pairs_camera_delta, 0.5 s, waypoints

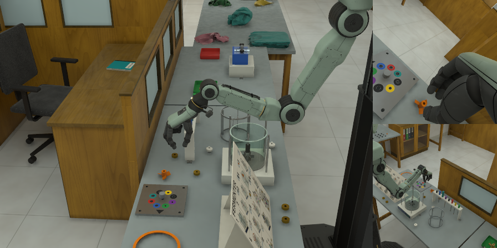R -29 81 1828, 1 87 49, -100 5 -8, 25, tips 20 34 149, 31 78 150, 8 78 149, -14 48 79. Base. Camera 1151, -3 -87 -49

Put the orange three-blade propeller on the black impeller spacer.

position x=-66 y=+53 z=+63 rotation rx=+0.0 ry=+0.1 rz=+1.0 grip=+5 thumb thumb_x=+0 thumb_y=-4 thumb_z=+0 index index_x=+0 index_y=+4 index_z=+0 middle middle_x=+0 middle_y=+4 middle_z=+1 ring ring_x=+0 ring_y=+0 ring_z=-1 | base forward=+0 left=+0 turn_left=+0.0
